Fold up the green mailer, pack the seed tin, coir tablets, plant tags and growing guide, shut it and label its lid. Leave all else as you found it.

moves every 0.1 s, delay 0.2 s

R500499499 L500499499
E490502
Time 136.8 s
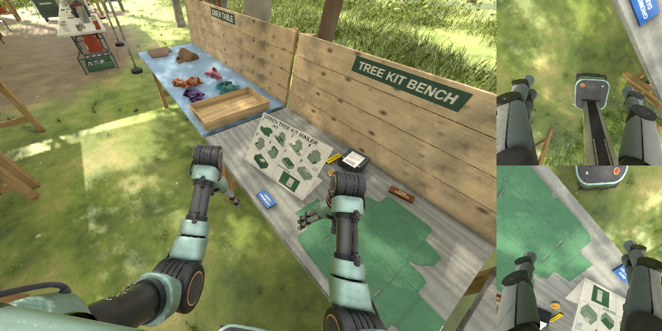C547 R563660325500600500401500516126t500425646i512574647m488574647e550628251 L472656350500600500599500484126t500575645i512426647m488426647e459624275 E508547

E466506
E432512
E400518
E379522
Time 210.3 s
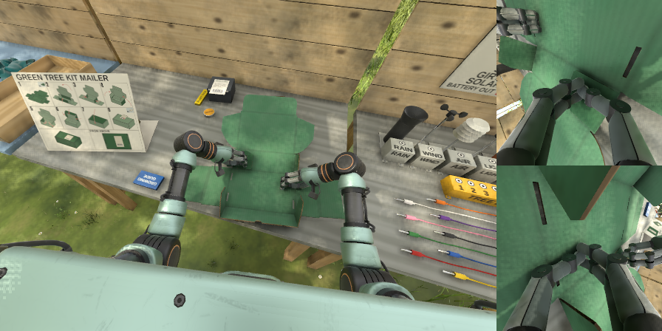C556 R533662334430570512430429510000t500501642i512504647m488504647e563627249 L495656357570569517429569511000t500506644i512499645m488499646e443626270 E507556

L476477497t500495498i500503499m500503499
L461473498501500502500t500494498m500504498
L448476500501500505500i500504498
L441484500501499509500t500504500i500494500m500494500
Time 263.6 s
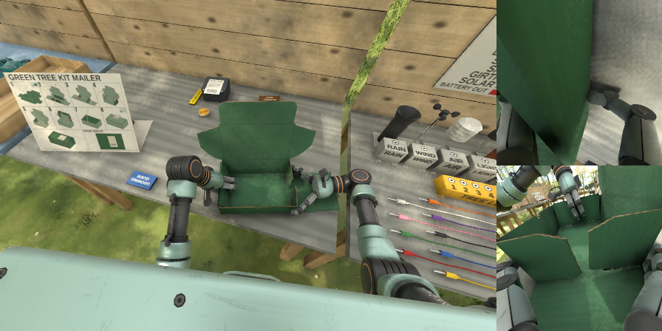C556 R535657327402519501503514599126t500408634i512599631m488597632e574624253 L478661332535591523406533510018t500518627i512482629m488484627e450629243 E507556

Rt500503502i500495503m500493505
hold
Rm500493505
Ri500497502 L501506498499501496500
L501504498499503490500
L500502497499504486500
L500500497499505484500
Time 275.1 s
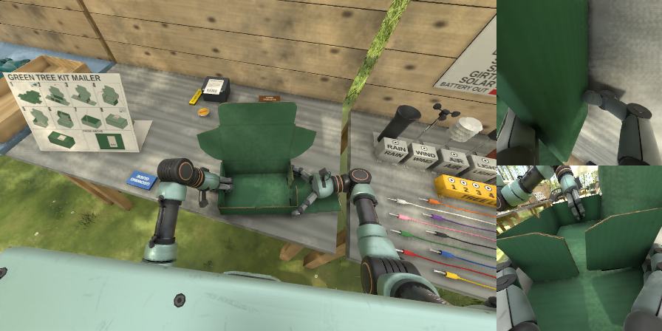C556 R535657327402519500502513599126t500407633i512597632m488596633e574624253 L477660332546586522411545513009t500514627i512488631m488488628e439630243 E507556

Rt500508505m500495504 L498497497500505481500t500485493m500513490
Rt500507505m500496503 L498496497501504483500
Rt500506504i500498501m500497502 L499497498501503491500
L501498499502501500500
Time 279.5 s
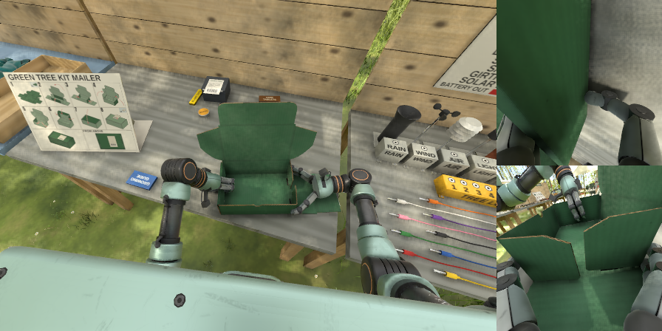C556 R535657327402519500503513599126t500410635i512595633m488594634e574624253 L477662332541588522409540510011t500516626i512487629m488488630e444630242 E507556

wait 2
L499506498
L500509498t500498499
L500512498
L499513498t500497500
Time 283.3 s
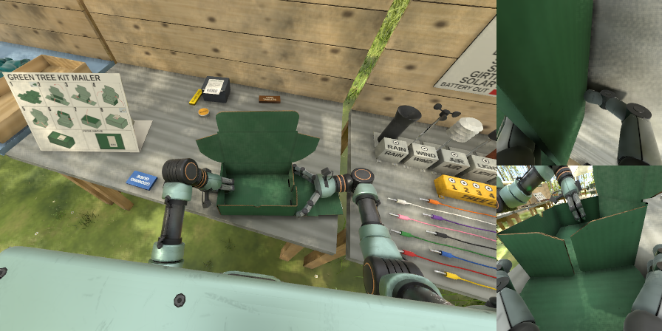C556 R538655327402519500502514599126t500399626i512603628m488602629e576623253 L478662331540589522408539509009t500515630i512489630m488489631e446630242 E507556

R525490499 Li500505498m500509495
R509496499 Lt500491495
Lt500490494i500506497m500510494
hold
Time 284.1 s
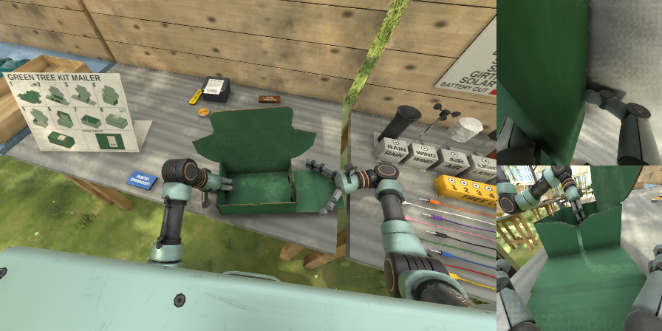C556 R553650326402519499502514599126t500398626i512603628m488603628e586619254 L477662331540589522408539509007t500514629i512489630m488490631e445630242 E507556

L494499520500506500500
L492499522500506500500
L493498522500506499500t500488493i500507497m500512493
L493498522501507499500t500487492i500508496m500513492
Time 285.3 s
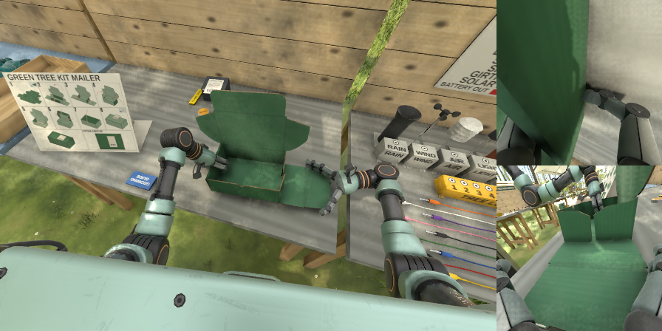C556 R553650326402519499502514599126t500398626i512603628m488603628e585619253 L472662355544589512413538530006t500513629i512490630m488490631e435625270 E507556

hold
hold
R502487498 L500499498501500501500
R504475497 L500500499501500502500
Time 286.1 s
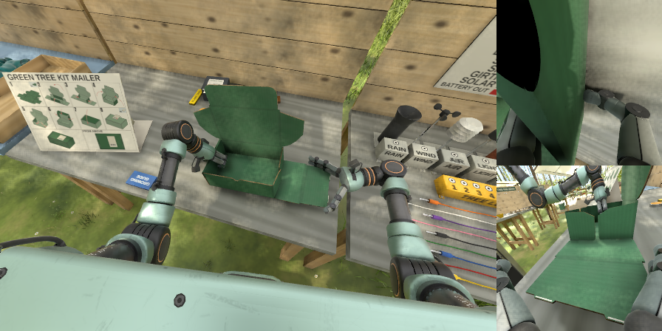C556 R554642326402519499502514599126t500398626i512603628m488603628e588619251 L471662359542590511413536535005t500513629i512490629m488491631e436624275 E507556

L501500499501500503500
L500500499501500503500
L500500499
hold
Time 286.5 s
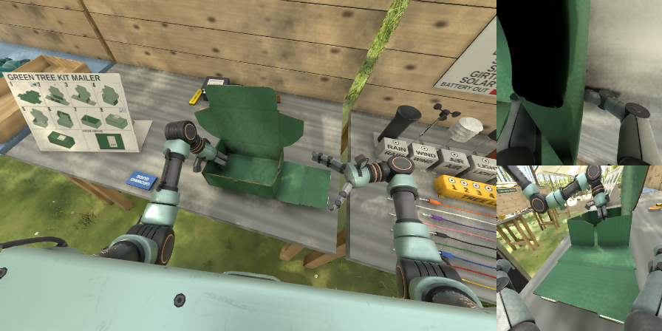C556 R555637325402519499502514599126t500398626i512603628m488603628e590619250 L471662359537592513412531536005t500513629i512491629m488491630e439624274 E507556

hold
hold
hold
hold
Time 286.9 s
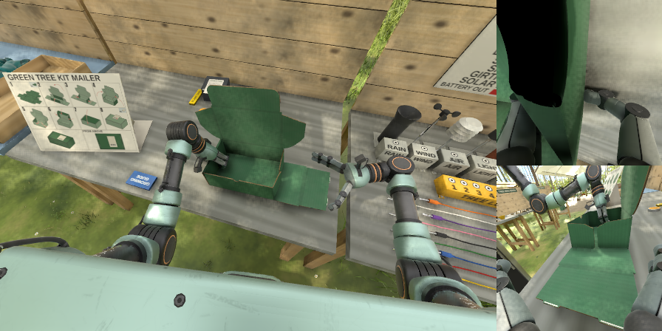C556 R555637325402519499502514599126t500398626i512603628m488603628e590619250 L471662359535593513411529536004t500513629i512491629m488491630e440624274 E507556

R499498500
hold
hold
hold
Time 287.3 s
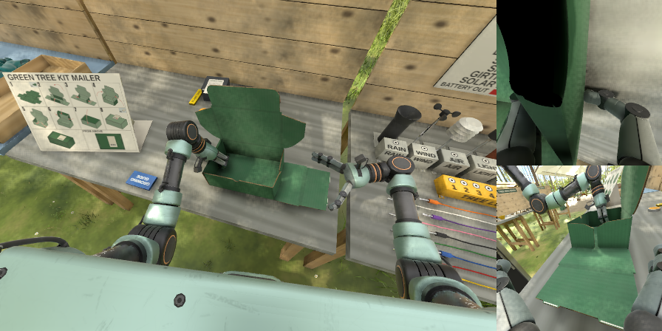C556 R555637326402519499502514599126t500398626i512603628m488603628e590619250 L471662359535593513411529536004t500513629i512491629m488491630e440624274 E507556

Lt500488491i500504500m500510494
Lt500490492i500502501m500509495
Lt500491493i500501501m500507496
L500500499500500500500t500494496i500501500m500506497
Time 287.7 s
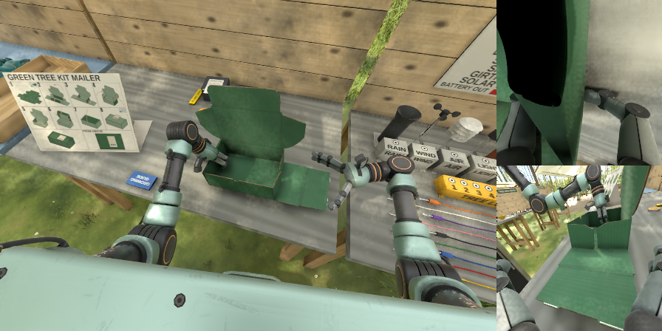C556 R555637326402519499501514599126t500398626i512603628m488603628e590619250 L471662359535593513411529536005t500513629i512490630m488491630e440624274 E507556

Lt500498499i500501499m500503499
Lt500501501i500501499m500501500
L499499499t500502501i500499499m500500499
Lt500504500i500498499m500498499
Lt500505500i500496499m500497499
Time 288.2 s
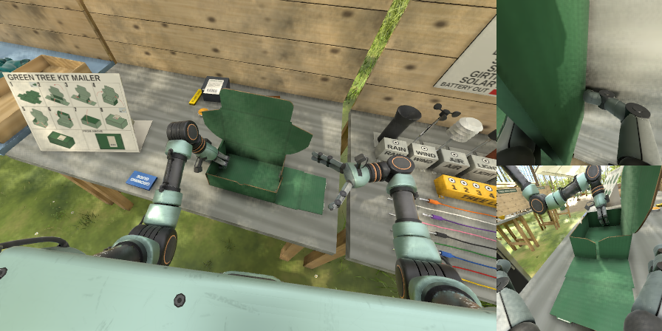C556 R555637326402519499501514599126t500398626i512603628m488603628e590619250 L471662359535593513411529536008t500513629i512489631m488489632e440624274 E507556

R499499499 Lt500505500i500495500m500494500
Lt500502500
L500499499m500497500
Lt500499500
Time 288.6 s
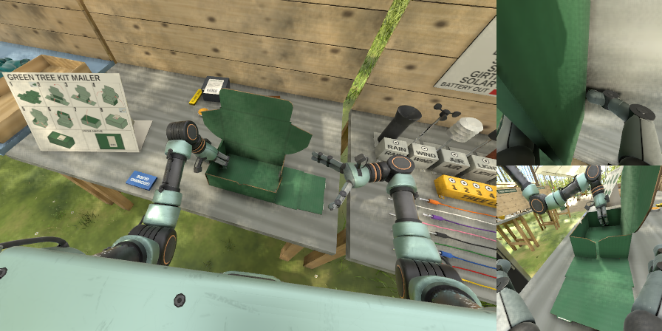C556 R555637326402519499502514599126t500398626i512603628m488603628e590619250 L471662359535593513411529536017t500519629i512484631m488484631e440624274 E507556

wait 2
L500498499
hold
L499497499
hold
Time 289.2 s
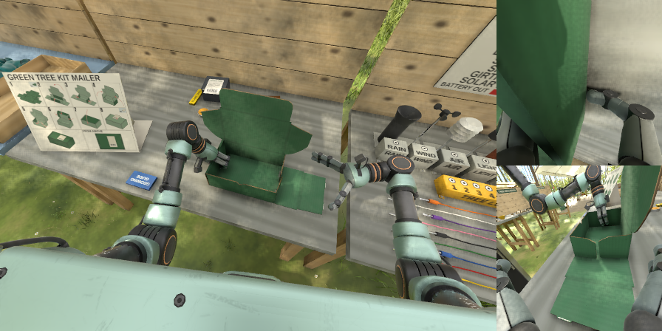C556 R555637326402519499502514599126t500398626i512603628m488603628e590619250 L471662359535593513411529536018t500518629i512483631m488483631e440624274 E507556

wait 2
Rt500501501i500498501m500498501
Rt500507507i500492507m500492507
Rt500516514i500482513m500483513
Rt500523516i500476515m500476515
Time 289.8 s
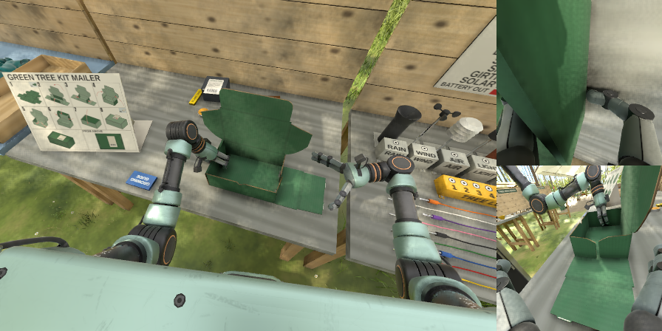C556 R555637326402519499502514599126t500398626i512602629m488602629e590619250 L471662359535593513411529536018t500518629i512483631m488483631e440624274 E507556

Rt500520513i500479512m500479512
hold
hold
hold
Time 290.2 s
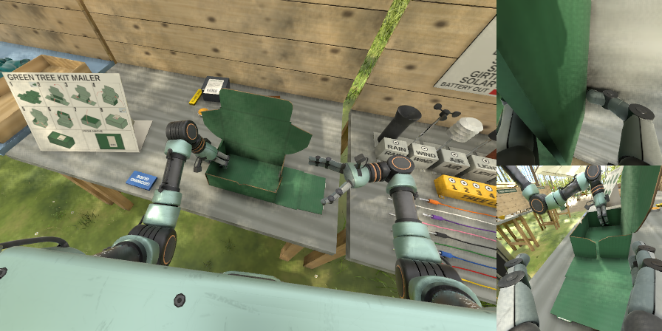C556 R555637326402519499502514599126t500420643i512580644m488580644e590619250 L471662359535593513411529536018t500518629i512483631m488483631e440624274 E507556

hold
R501502497507498495500t500508500i500491500m500491500 L500496499499501498500t500509501i500492500m500492500
R503504495514496490500t500512500i500488500m500488500 L500493499499501497500i500491500m500491500
R505505494517495487500t500511499i500489499m500489499 L500491499499501496500
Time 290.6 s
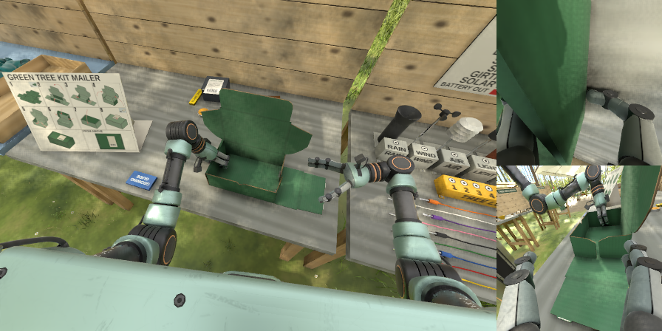C556 R555637326402519499502514599126t500425646i512574647m488574647e590619250 L471662359535593513411529536018t500518629i512483631m488483631e440624274 E507556

R506504494516494487500t500508499i500489499m500490499 L500490499499502496500t500503500
R506504495517493487500t500506500i500489500m500489500 L500486499499502496500t500501499
R506504495517493488500t500506500i500487500m500488500 L500480499499502495500
R507504495516493488500t500506500i500487499m500488500 L500470499500501494500
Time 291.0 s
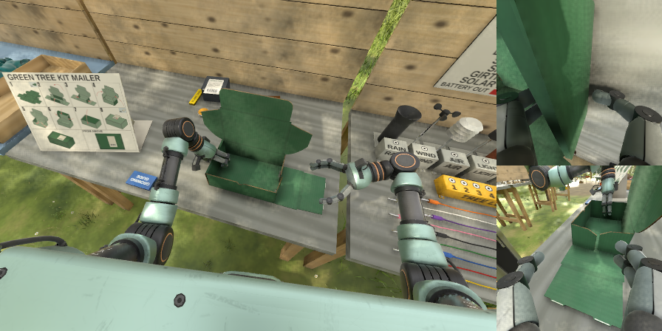C556 R557640324406535498495494600104t500438645i512559646m488560647e592619248 L472659359540591511413534537035t500527630i512474631m488474631e437623275 E507556

R508503495515493487500t500507499i500488494m500488495 L500462498499500493500t500496500i500504500m500504500
R508502496516492487500t500508500i500494497m500489492 L502461496496496492500t500497499i500502499m500502499
R509502497516491487500t500509500i500495494 L505467493493491492500t500497500i500503500m500503500
R509502497516491487500t500509496 L508474490487485492500t500499500i500501500m500501500
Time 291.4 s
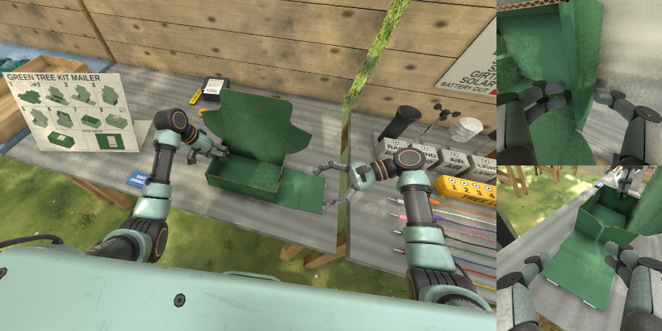C556 R560642322415552499482473595080t500446646i512543645m488544645e593618245 L472648358547588509417541538034t500526629i512475631m488475631e434622278 E507556

R510501497515491487500t500509492m500500499 L509480487483481492500t500498499i500502499m500502499
R510499497515490487500t500504500i500496498m500497499 L510483484480479492500t500501500i500501500m500501500
R510498498514490487500t500499500i500501500m500501500 L510487482479478492500t500499500i500502500m500502500
R510498498514490488500t500503499i500499500m500499500 L510491480479478493500t500500501i500501500m500501500
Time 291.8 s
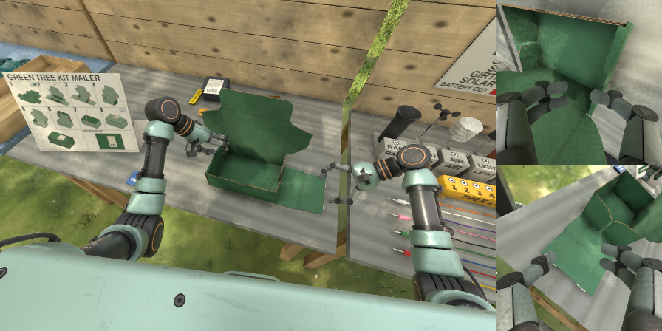C556 R564644321426567502464458584063t500458642i512538639m488538639e595618242 L475636355555583505417554514029t500523629i512477630m488477630e432621280 E507556

R510498498514489487500t500509497i500496499m500496499 L511494477478478494500i500500501
R510497498514489487500t500502497i500501500m500501500 L512498473477478495500i500499500
R510496498513489487500t500499497 L512502472477479496500
R510497498513490487500t500497498 L513505470477479496500
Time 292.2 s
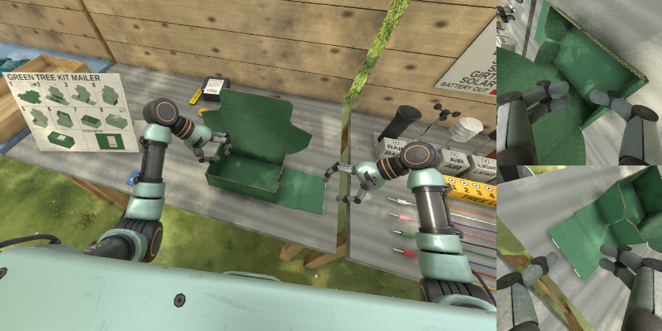C556 R569644321439579506444452568056t500462640i512536638m488536638e597617240 L480632346562579499425559471027t500523629i512478630m488478630e431622277 E507556

R510498499514490487500 L513506468477478496500
R509500498515490488500 L512506467477478497500
R508502498515490488500 L512504467477479497500
R507503497515490488500 L511503468477479497500
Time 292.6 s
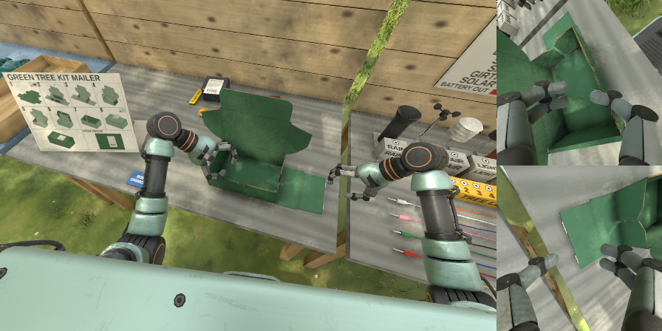C556 R574643321453587514427453549059t500462638i512537638m488537638e599617237 L485634334567574494442546432028t500523630i512478630m488478630e433626268 E507556

R506503497515489488500 L510502468476479498500
R504503497515489488500 L509501468476480498500
R503501497514489490500 L509500470478481498500
R501500498509493494500 L505500481486488499500
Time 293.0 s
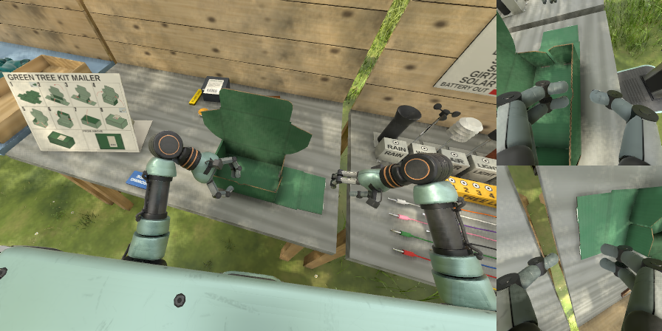C556 R577644320466590527413459527059t500461638i512538638m488538638e602616229 L489635321571570491468520407028t500523630i512478630m488478630e436629256 E507556

hold
L499499500499500500500
hold
L499499499
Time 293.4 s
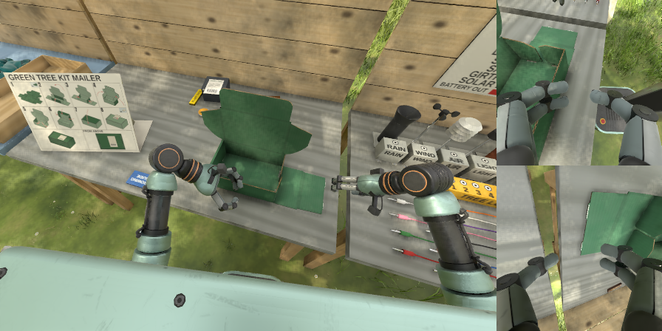C556 R578645320472589535407465513059t500461638i512538638m488538638e603615224 L492636314573567490486500401028t500523630i512478630m488478630e438630249 E507556

hold
R500499498
hold
R500499499500500499500
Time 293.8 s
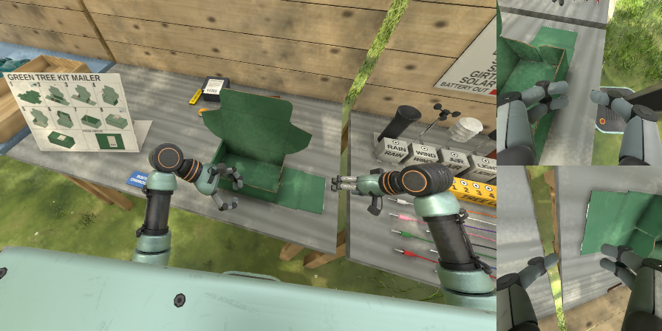C556 R578645320472589535407465513059t500461638i512538638m488538638e603615224 L492635313573567489486500401028t500523630i512478630m488478630e438630248 E507556

L499499499
hold
R499499499
hold
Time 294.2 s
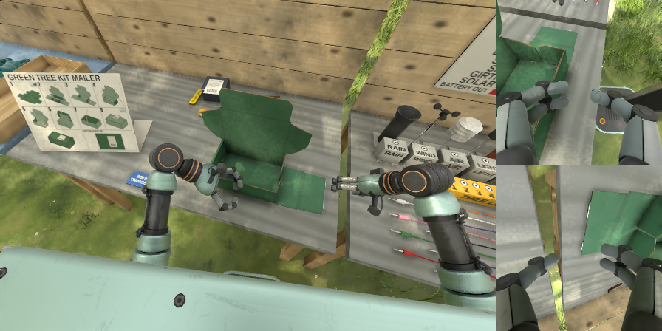C556 R578645320472589535407466513059t500461638i512538638m488538638e603615223 L492635313573567489485500401028t500523630i512478630m488478630e438630248 E507556

B501504497
B505514489
B511529479
B517542469
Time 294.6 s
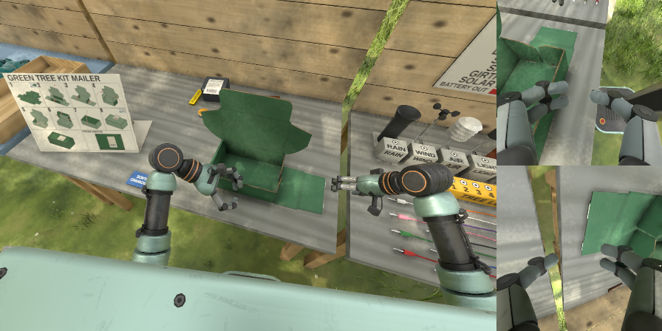C556 R578645320472589535407466513059t500461638i512538638m488538638e603615224 L491635313573567489485500401028t500523630i512478630m488478630e437630248 E507556

B520552462
B521555460
B520551463
B517542469
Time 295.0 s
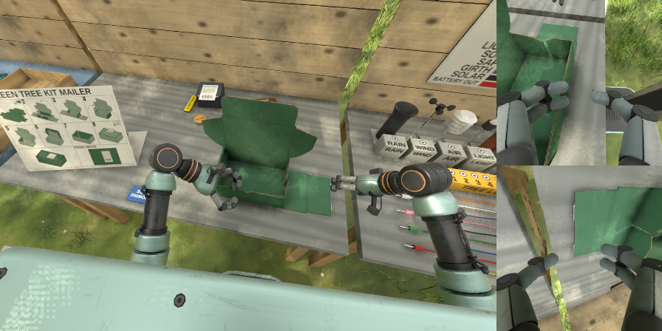C556 R578645320472589535407466513059t500461638i512538638m488538638e605615224 L491636313573567489486500401028t500523630i512478630m488478630e439630246 E507556

B512530477
B505514488
hold
hold
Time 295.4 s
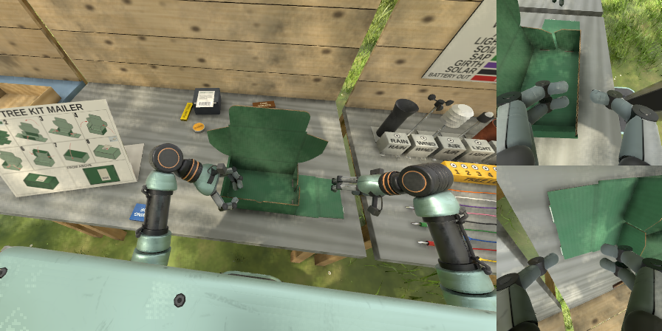C557 R579645319473590535407466513059t500461638i512538638m488538638e605615223 L492636313574567489485500401028t500523630i512478630m488478630e440630247 E507556

hold
hold
hold
hold
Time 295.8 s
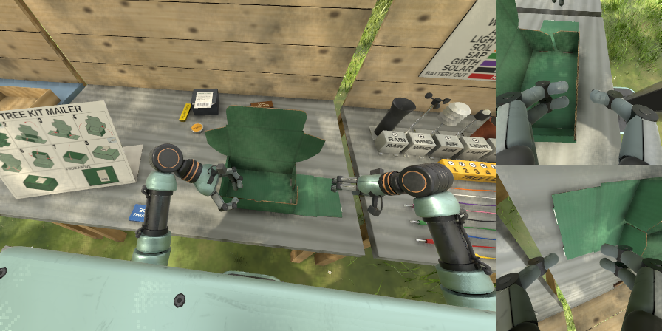C556 R578645320472589535407466513059t500461638i512538638m488538638e602615224 L491635313573567489485500401028t500523630i512478630m488478630e437630249 E507556

hold
hold
hold
hold
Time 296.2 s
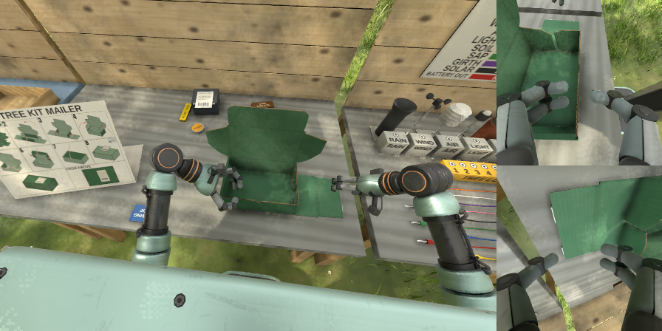C556 R578645320472589535407466513059t500461638i512538638m488538638e603615224 L492635313573567489485500401028t500523630i512478630m488478630e438630248 E507556

L503511500
L507523500500499499500
L509527499
L508524498t500496500i500504500m500504500
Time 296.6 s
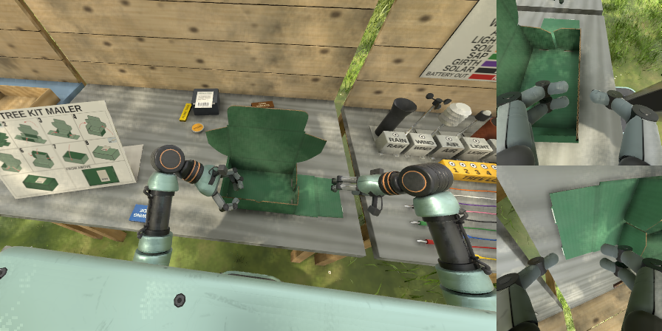C556 R578645320472589535407466513059t500461638i512538638m488538638e603615223 L493638313573567489486500401028t500523630i512478630m488478630e439630248 E507556

L505521499t500495500i500505500
L503518499m500504500
L501510499t500497500i500505500m500504500
L500503499t500497500i500505500m500504500
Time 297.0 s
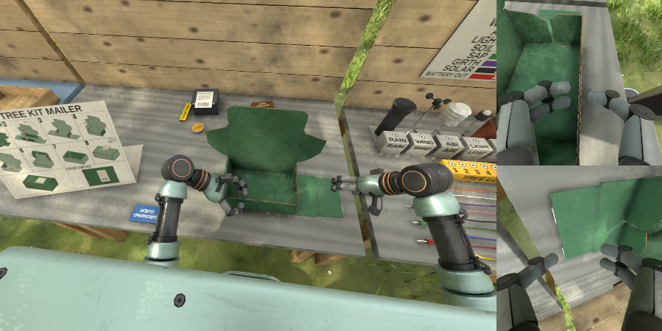C556 R578645320472589535407466513059t500461638i512538638m488538638e603615224 L495648313574567490486500401021t500519629i512481630m488482630e442630243 E507556

Lt500497500i500505500m500504500
Lt500497500i500505500m500504500
Lt500496500i500505500m500504500
Li500505500m500504500
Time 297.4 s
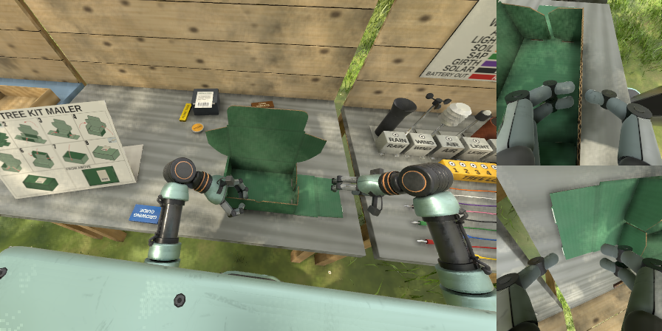C556 R578645320472589535407466513059t500461638i512538638m488538638e603615224 L496650313574567490486500401012t500516630i512487630m488486630e443630242 E507556

Lt500496499i500505500m500504500
Lt500496499i500505500m500504500
Lt500496500i500504500m500504500
Lt500501500i500499500m500504500
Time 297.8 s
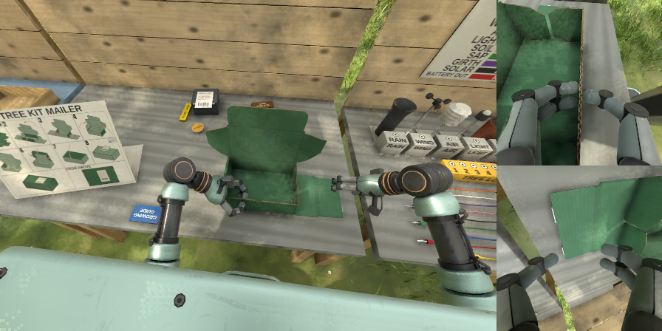C556 R578645320472589535407466513059t500461638i512538638m488538638e603615224 L496650313574567490486500401003t500512629i512492631m488491630e443630242 E507556

Lt500496497i500504497m500503498
Lt500491493i500509494m500506495
Lt500486490i500512492m500509493
Li500511494
Lt500487492i500512494m500509495
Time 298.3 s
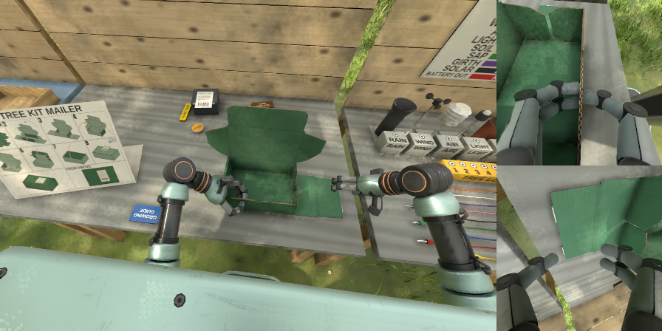C556 R578645320472589535407466513059t500461638i512538638m488538638e603615224 L496650313574567490486500401000t500509628i512494630m488494629e443630242 E507556

L499499500
Li500512493
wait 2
R498509499 L499503499
R497518500 L499506500
R497522500 L499509500
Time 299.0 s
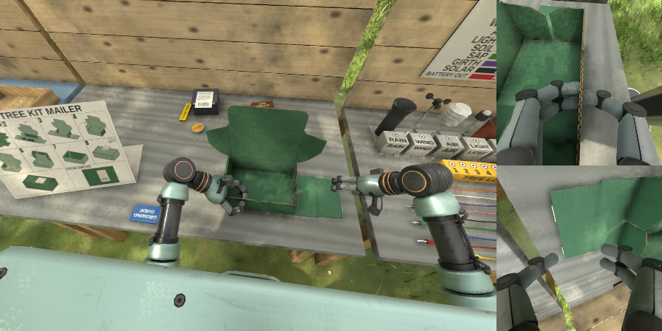C556 R578645320472589535407466513059t500461638i512538638m488538638e603615224 L496650313574567490486500401000t500509629i512494630m488494629e443630243 E507556

R497518500 L499512500
R498511500500501500500
hold
hold
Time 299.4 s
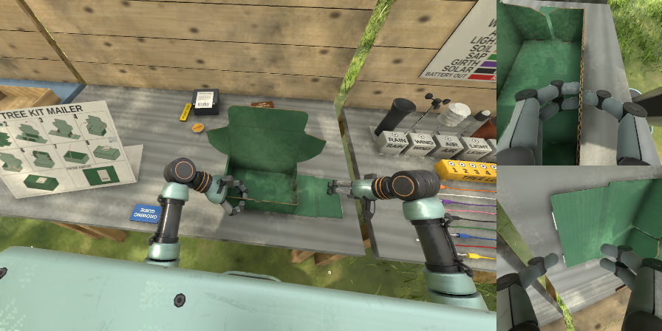C556 R577653321472589535407466513059t500461638i512538638m488538638e597619223 L496651314575566490486501401000t500509628i512494630m488494629e442630244 E507556

hold
hold
R499500501
R499500502
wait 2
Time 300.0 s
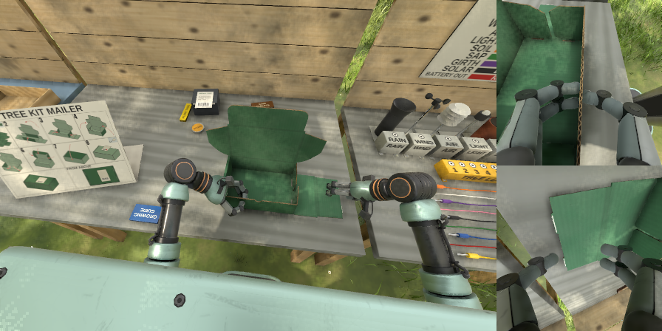C556 R577654321472589535407466514059t500461638i512538638m488538638e597619223 L496652314574566490486501401000t500509628i512494630m488494629e442630244 E507556

hold
R498504501
R496509501
R494513501
R494512500
